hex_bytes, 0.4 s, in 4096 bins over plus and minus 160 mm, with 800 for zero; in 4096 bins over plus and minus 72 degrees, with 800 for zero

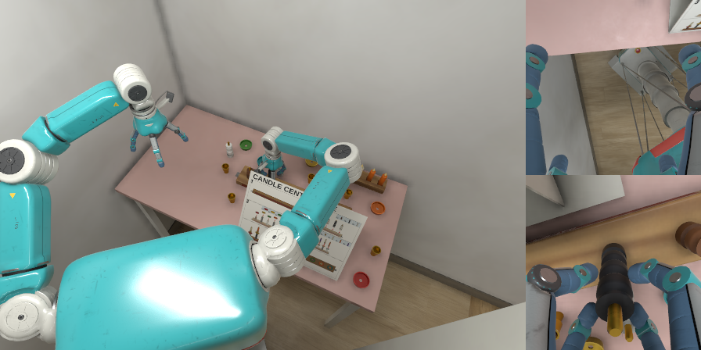R 35 1052 687, -1 100 0, -6 0 100, 38, tips 0 -26 123, 25 0 123, 0 26 124, -26 0 124. L -295 692 553, 0 100 0, 97 0 24, 126, tips 0 73 123, 73 0 123, 0 -73 123, -73 0 123. Base. Camera 1177, 0 84 54, 100 0 0

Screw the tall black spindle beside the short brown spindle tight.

80B8018087FF8072D2B3080080C7FA800800800800800800800800800800800800800800800000800800800800800800800800800800800800800800800
